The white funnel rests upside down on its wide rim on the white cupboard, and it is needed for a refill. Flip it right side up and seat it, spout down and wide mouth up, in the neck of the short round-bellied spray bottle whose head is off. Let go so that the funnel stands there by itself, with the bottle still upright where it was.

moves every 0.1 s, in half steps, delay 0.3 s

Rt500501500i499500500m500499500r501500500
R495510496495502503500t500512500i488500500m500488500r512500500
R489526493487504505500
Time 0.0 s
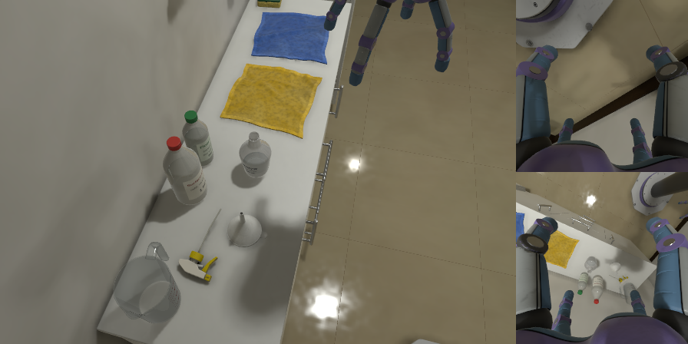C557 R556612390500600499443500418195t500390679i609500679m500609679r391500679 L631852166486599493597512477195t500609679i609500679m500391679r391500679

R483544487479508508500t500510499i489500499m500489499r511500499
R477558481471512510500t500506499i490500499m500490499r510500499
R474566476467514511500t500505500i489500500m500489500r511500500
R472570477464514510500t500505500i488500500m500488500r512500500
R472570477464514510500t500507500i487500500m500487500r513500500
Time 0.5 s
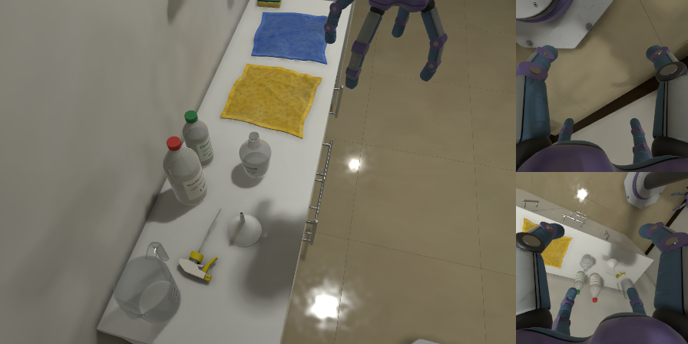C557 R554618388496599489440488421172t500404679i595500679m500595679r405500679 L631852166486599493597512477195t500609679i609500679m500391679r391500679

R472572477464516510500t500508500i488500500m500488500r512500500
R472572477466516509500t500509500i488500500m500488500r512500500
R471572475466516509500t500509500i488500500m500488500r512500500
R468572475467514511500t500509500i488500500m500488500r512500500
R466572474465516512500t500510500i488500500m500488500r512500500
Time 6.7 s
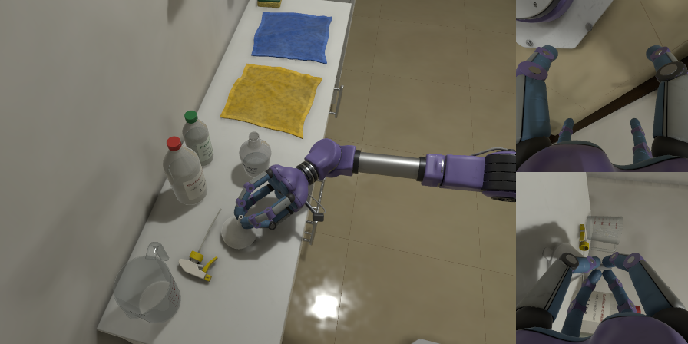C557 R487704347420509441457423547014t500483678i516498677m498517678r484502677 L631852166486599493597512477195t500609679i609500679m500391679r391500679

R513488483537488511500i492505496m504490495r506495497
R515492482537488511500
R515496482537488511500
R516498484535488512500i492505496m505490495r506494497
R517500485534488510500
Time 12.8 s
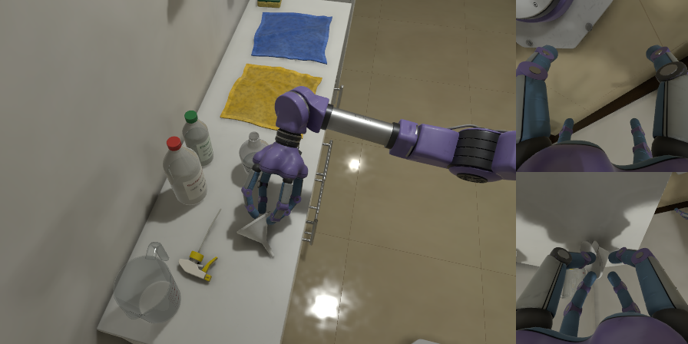C557 R501710352472571435535445424040t500471679i530500679m500530678r470500679 L631852166486599493597512477195t500609679i609500679m500391679r391500679

hold
R499500498t500505500i495500500m500496500r505500500
R497504495
R497508490t500505500i495500500m500496500r505500500
Rt500505500i495500500m500496500r505500500
R499502498t500505500i495500500m500496500r505500500
Rt500505500i495500500m500495500r506500500
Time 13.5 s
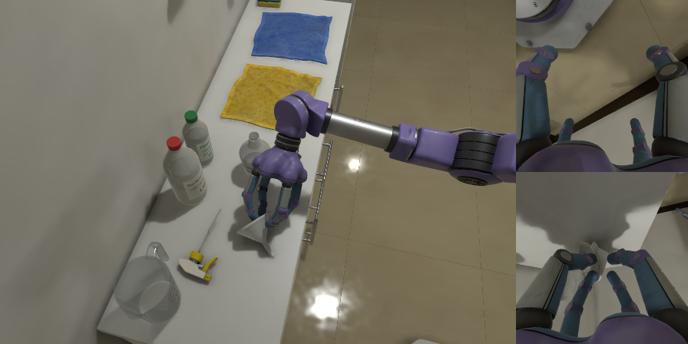C557 R500711350472571435535445424032t500475679i526500679m500527679r474500679 L631852166486599493597512477195t500609679i609500679m500391679r391500679

Rt500506500i494500500m500495500r506500500
Rt500506500i494500500m500495500r506500500
Rt500506500i494500500m500495500r506500500
Rt500506499i494500499m500495500r506500499
Rt500506499i499500499m500495500r507500499
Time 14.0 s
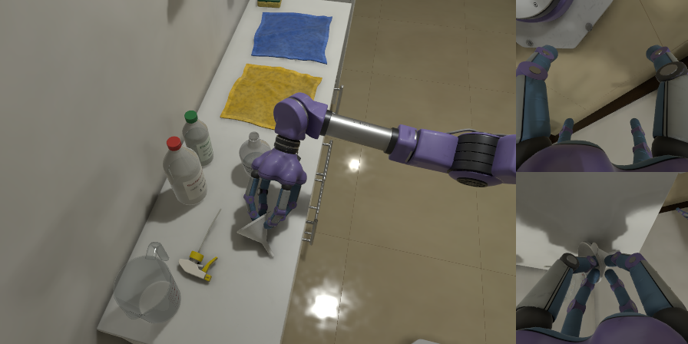C557 R500711350472571435535445424016t500484679i518500679m500520679r482500679 L631852166486599493597512477195t500609679i609500679m500391679r391500679

Rm500495500r506500499
R500494500503500501500t500500499m500499499r506500499
R501474502504498502500t500502499i497499499m500497498r503500498
R500448504508496505500t500506497i492499496m499493496r508500495
R502424511513492511500t500509496i488500494m499488494r512500493
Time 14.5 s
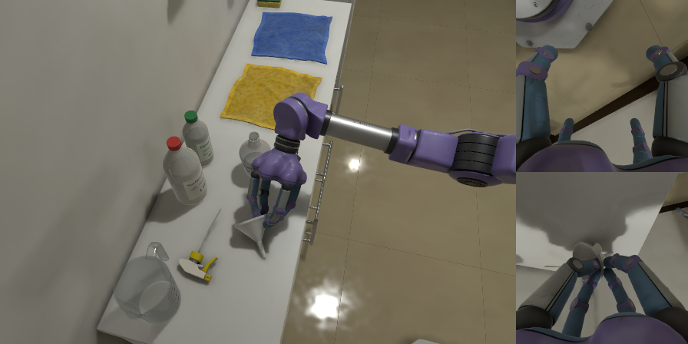C557 R500711350472571436535445424007t500489680i516501679m501516680r488500680 L631852166486599493597512477195t500609679i609500679m500391679r391500679

R505412516521486515500t500510495i488500493m499486493r514500492
R504410523527484519500m499487493
R503414528528484520500i489499494
R504420535526484520500i490499495
R505426539526484520500
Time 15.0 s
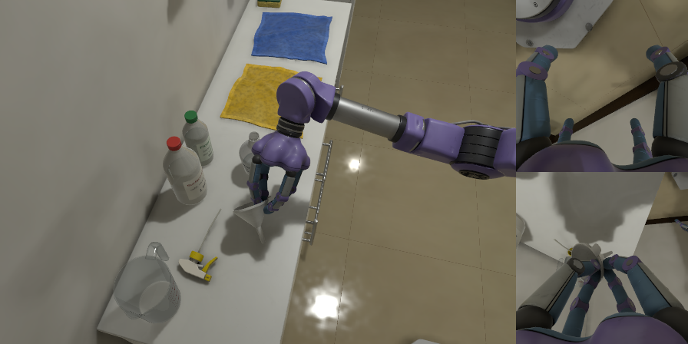C557 R500695353470576443545459421005t500490679i514501678m501514679r489501679 L631852166486599493597512477195t500609679i609500679m500391679r391500679

R504432546527484519500
R504436549528484520500
R502444555528484520500
R503450559528484520500
R503456563527484519500
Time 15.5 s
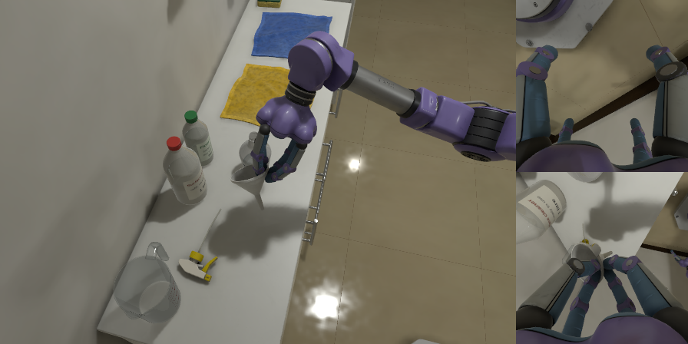C557 R501675364462583458561488422005t500490679i513501678m501514679r489501679 L631852166486599493597512477195t500609679i609500679m500391679r391500679

R505462567526484520500
R503470571527484521500
R502476573528484520500
R502482573527484519500
R502488573525486518500
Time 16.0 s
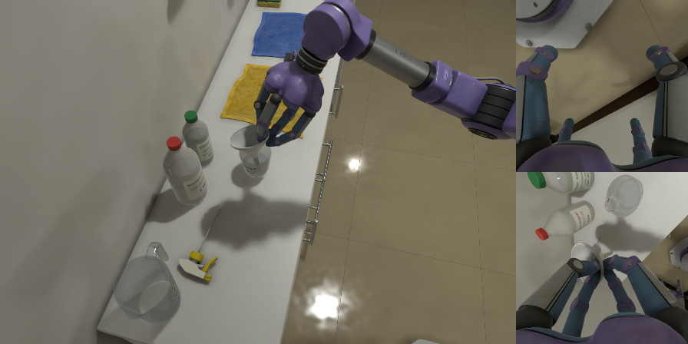C557 R502664380452583473571519432005t500490679i513501678m501514679r489501679 L631852166486599493597512477195t500609679i609500679m500391679r391500679

R503494563517492513500t500509494i491498495m498488493
R502496550510496508500
R501500525
R501500509
hold
